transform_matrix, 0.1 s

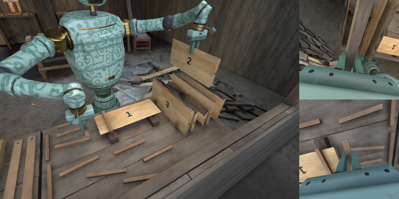R 409 -355 120, 0 -1 -100, -35 -94 1, 15. L 581 308 379, 0 -1 -100, -34 -94 1, 20. Base. Camera 934 -515 671, -50 61 -61, 76 65 3
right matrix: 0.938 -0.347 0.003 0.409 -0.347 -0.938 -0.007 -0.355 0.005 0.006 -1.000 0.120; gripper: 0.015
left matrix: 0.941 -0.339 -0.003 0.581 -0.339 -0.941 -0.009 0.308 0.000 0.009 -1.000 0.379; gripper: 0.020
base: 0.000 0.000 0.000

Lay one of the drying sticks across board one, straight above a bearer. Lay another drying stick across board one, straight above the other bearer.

right matrix: 0.938 -0.347 0.005 0.407 -0.347 -0.938 -0.004 -0.358 0.006 0.002 -1.000 0.120; gripper: 0.000
left matrix: 0.941 -0.339 -0.001 0.578 -0.339 -0.941 -0.006 0.305 0.002 0.006 -1.000 0.384; gripper: 0.000
base: -0.019 -0.023 0.001
